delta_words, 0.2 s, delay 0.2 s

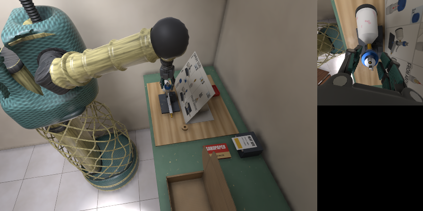R 11 823 866, 0 100 0, 97 0 -25, 52. Base. Camera 1014, -5 76 64, 100 6 0

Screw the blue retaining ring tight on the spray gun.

R near 1 tipaway 0 close 40 B500500500
